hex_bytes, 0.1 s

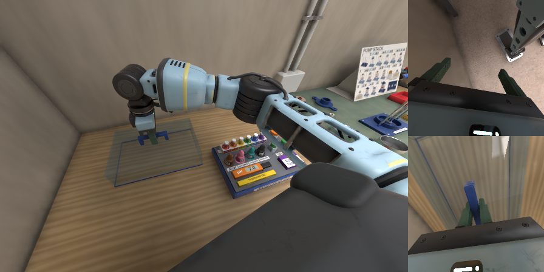R -180 359 337, 0 100 0, 28 0 -96, 16. L -193 917 -332, -14 94 30, 96 21 -19, 110. Base. Camera 1267, 0 71 70, 100 0 0

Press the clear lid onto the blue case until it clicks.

87C8376ED800800800EC7800800800800800800000800800800
